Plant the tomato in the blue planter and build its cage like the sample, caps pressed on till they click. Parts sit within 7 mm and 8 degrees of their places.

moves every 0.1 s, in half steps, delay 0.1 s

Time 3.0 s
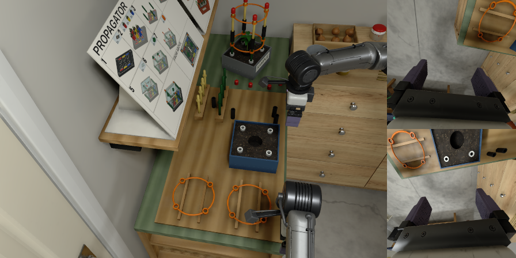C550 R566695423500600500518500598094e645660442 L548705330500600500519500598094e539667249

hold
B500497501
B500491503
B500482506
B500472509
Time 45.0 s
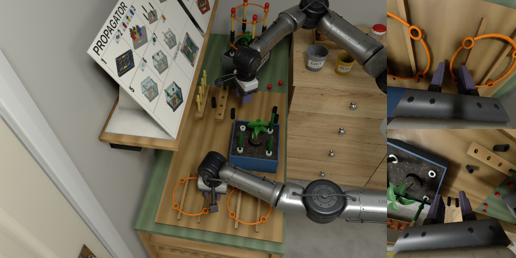C550 R533724470499600499461501592032e598667520 L502758386500600500402500520030e575705350

R421524573503494501500e475516480
R425522575501494502500e475518480
R432518583501492502500
R441514592501492502500
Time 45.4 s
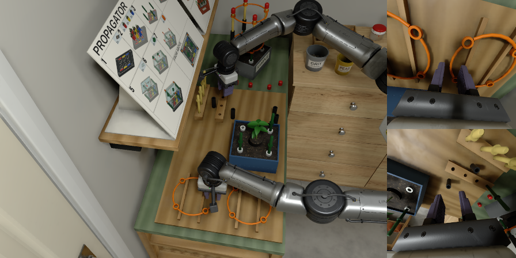C550 R516728487500600499457501590032e593671517 L502758386500600500402500520030e575705350

R461508597500490500500
R482502603500488500500
R514494601501488502500e524506530
R540490593501488502500e544494545
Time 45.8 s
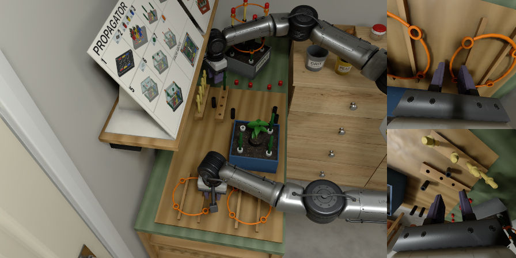C550 R510729508500600499450501587032e590676516 L502758386500600500402500520030e575705350

R550494572503490501500
R546506549502494499500
R527530523500496500500
R509552506
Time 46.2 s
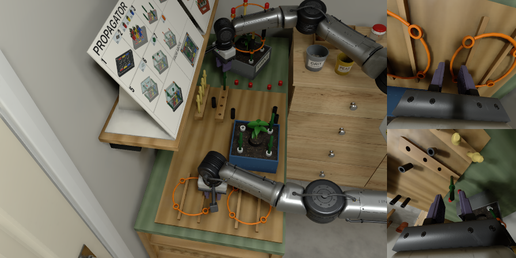C550 R520729522500600500445500583032e600676525 L502758386500600500402500520030e575705350

R500554500
R500544500
R500524500
hold
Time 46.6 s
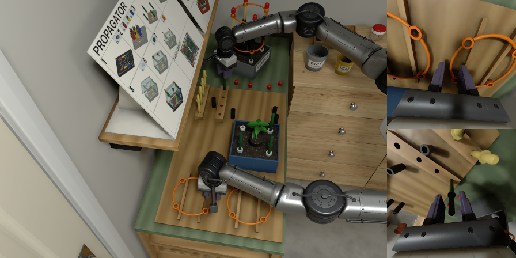C550 R520740522500600500444500583032e601680526 L502758386500600500402500519030e575705350

hold
hold
R500500500
R500500500500500500468
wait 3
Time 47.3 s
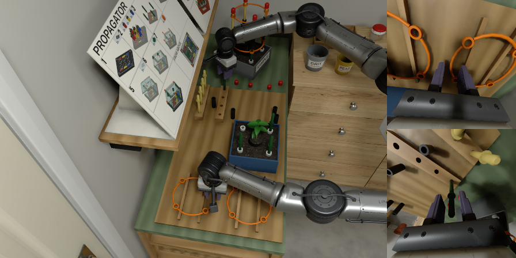C550 R520740522499600500444500583032e601681527 L502758386500600500402500520030e575705350

hold
hold
hold
hold
